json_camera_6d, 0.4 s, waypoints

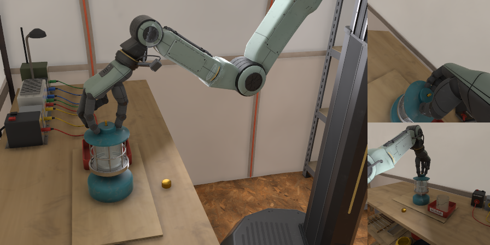R -204 3 1011, -2 89 46, -91 17 -38, 41, tips 20 25 149, 31 85 150, 8 86 150, -14 51 68. Base. Camera 698, 2 -89 -46
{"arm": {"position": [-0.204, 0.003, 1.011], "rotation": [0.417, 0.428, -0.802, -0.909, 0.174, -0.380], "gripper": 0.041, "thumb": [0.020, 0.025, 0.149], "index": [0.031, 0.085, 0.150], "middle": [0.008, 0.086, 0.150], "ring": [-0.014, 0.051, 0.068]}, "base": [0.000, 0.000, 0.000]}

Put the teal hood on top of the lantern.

{"arm": {"position": [-0.203, 0.004, 1.011], "rotation": [0.416, 0.428, -0.802, -0.909, 0.174, -0.379], "gripper": 0.048, "thumb": [0.020, 0.021, 0.149], "index": [0.031, 0.089, 0.150], "middle": [0.008, 0.090, 0.150], "ring": [-0.014, 0.051, 0.068]}, "base": [0.000, 0.000, 0.000]}
